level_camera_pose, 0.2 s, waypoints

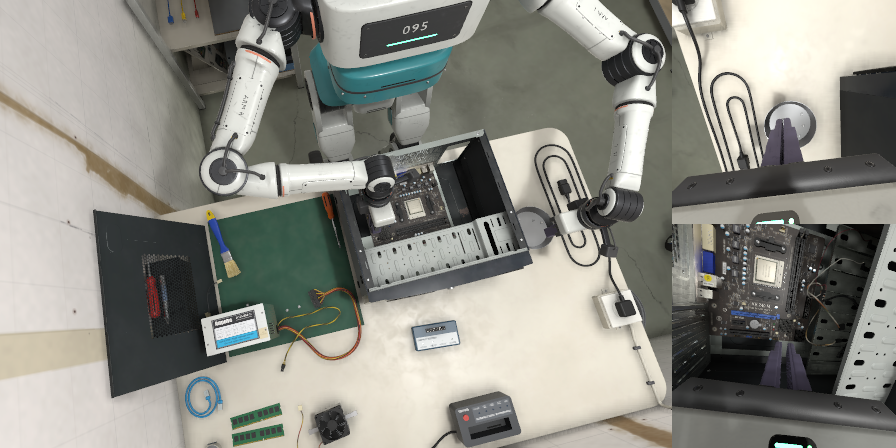R 94 1002 225, 5 98 -20, 24 -21 -95, 10. L 561 1017 212, 0 100 0, -97 0 -25, 2. Base. Camera 1802, -1 97 22, 100 1 0
R523751306505598480524479405010 L640754303500600500403500475002 B500500500

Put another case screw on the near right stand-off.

L640748303500600500403500475000
